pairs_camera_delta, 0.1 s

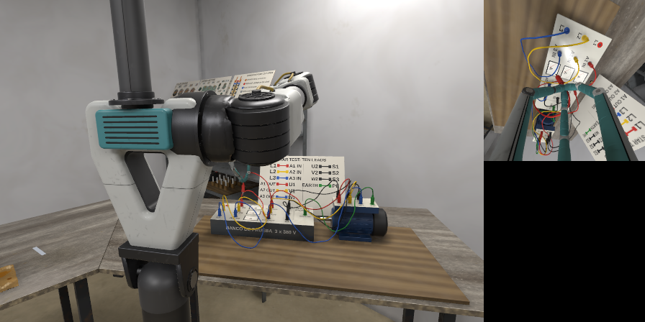R 3 76 1185, 28 92 27, 36 -37 86, 0, tips 0 -3 200, 5 2 200, -5 3 200. Base. Camera 1461, -3 -98 -21

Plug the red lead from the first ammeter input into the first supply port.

position x=-54 y=-10 z=+41 rotation rx=+11.2 ry=+7.5 rz=+1.5 grip=+61 thumb thumb_x=+0 thumb_y=+33 thumb_z=-16 index index_x=-40 index_y=-23 index_z=-25 middle middle_x=+40 middle_y=-23 middle_z=-25
